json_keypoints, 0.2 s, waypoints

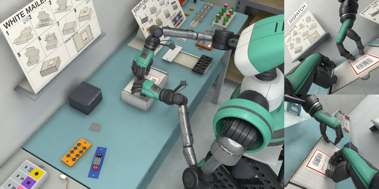R 564 -47 934, 5 0 -100, 7 100 1, 21, tips 17 29 124, 21 64 125, 4 66 125, -12 66 121, -27 68 109. L 529 61 942, 68 -1 -74, -74 0 -68, 23, tips 15 -28 123, 21 -66 125, 4 -66 125, -13 -67 122, -28 -69 109. Base. Camera 10 925 2062, 33 -57 -75, -87 -50 -1
{"right": {"points": [557.8, -47.9, 1054.3, 562.6, -68.1, 934.3, 565.6, -26.9, 934.6], "thumb": [17.5, 28.6, 124.1], "index": [20.8, 64.4, 124.9], "middle": [4.2, 65.6, 125.5], "ring": [-12.2, 66.3, 121.3], "little": [-27.2, 68.2, 109.4]}, "left": {"points": [448.1, 62.2, 1030.9, 513.3, 61.0, 927.9, 545.0, 61.0, 957.0], "thumb": [15.5, -28.4, 123.5], "index": [21.3, -66.5, 125.3], "middle": [4.2, -66.4, 124.9], "ring": [-12.7, -67.0, 121.8], "little": [-27.9, -69.0, 109.3]}, "base": [0.0, 0.0, 0.000]}

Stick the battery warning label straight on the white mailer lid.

{"right": {"points": [568.9, -48.3, 1049.6, 574.1, -70.4, 929.6, 577.3, -25.7, 929.9], "thumb": [12.5, 25.7, 125.0], "index": [21.6, 65.2, 125.6], "middle": [4.2, 65.5, 124.8], "little": [-27.3, 67.9, 109.4]}, "left": {"points": [449.9, 61.3, 1021.9, 504.4, 60.4, 909.7, 555.0, 60.3, 954.8], "thumb": [14.7, -3.7, 125.3], "index": [21.3, -66.7, 125.1], "ring": [-12.8, -67.1, 121.8], "little": [-27.9, -68.7, 109.3]}, "base": [0.1, 0.0, 0.000]}
